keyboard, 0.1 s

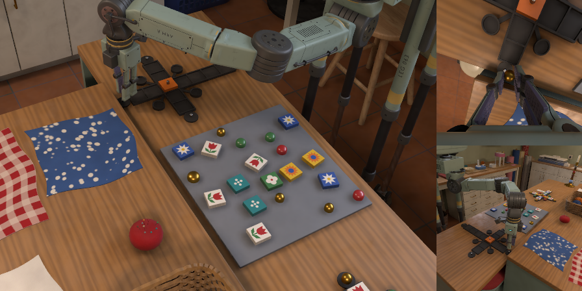R -192 997 1136, 1 100 0, 78 -1 -63, 19. Camera 1054, 4 73 69, 100 -5 0

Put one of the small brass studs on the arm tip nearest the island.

> a2 f4 w1 x19
